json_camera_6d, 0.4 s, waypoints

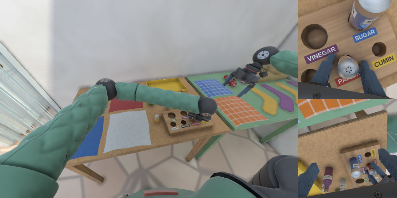R 520 -61 622, -28 74 61, 15 67 -73, 110. L 300 127 649, 15 44 88, 92 27 -29, 46. Base. Head -12 42. Camera 591, -1 -74 -68
{"right": {"position": [0.520, -0.061, 0.622], "rotation": [0.946, 0.112, 0.303, 0.154, 0.668, -0.728], "gripper": 0.110}, "left": {"position": [0.300, 0.127, 0.649], "rotation": [0.363, -0.856, 0.368, 0.920, 0.266, -0.288], "gripper": 0.046}, "base": [0.000, 0.000, 0.000], "head": [-0.210, 0.734]}

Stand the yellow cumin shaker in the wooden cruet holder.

{"right": {"position": [0.520, -0.061, 0.622], "rotation": [0.946, 0.112, 0.303, 0.154, 0.667, -0.728], "gripper": 0.110}, "left": {"position": [0.300, 0.124, 0.646], "rotation": [0.363, -0.856, 0.367, 0.920, 0.266, -0.289], "gripper": 0.048}, "base": [0.000, 0.000, 0.000], "head": [-0.210, 0.734]}
